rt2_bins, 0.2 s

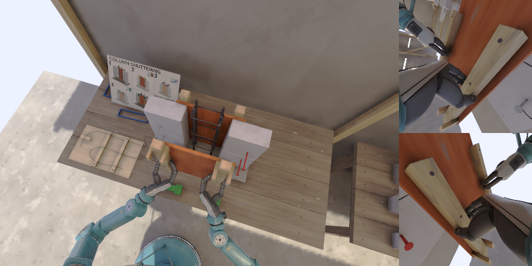R 563 -108 348, 88 -20 42, 18 98 8, 31, tips 16 25 124, 20 70 125, 5 71 125. L 563 114 349, 88 20 42, -18 98 -9, 31, tips 16 -24 124, 22 -70 125, 5 -70 125. Base. Camera 411 -60 1203, 35 9 -93, 30 -96 2

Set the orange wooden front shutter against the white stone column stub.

0 128 128 128 128 128 128 212 128 128 128 128 128 128 128 128 128 128 128 128 128 128 128 213 128 128 128 128 128 128 128 128 128 128 136 128
